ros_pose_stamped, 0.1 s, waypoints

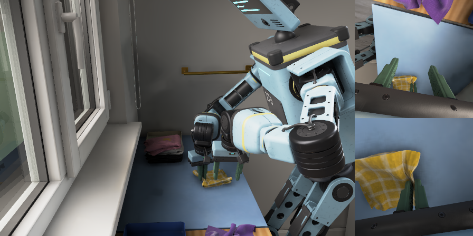R 369 -22 780, 2 -14 -99, 94 33 -3, 6. L 305 228 912, 8 -23 -97, 100 3 7, 61. Base. Camera 442 1195 1416, 2 -95 -30, -100 -1 -3
right_pose: {position: {x: 0.3692, y: -0.0217, z: 0.7804}, orientation: {x: 0.576, y: 0.814, z: -0.052, w: 0.049}}
right_gripper: {position: 0.0062}
left_pose: {position: {x: 0.3048, y: 0.2275, z: 0.9124}, orientation: {x: 0.693, y: 0.710, z: -0.056, w: 0.110}}
left_gripper: {position: 0.0605}
base: {forward: 0.0000, left: 0.0000, turn_left: 0.000}

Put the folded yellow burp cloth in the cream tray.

right_pose: {position: {x: 0.3709, y: -0.0238, z: 0.8020}, orientation: {x: 0.584, y: 0.801, z: 0.043, w: 0.122}}
right_gripper: {position: 0.0065}
left_pose: {position: {x: 0.3048, y: 0.2271, z: 0.9122}, orientation: {x: 0.693, y: 0.711, z: -0.056, w: 0.110}}
base: {forward: 0.0001, left: 0.0000, turn_left: 0.000}
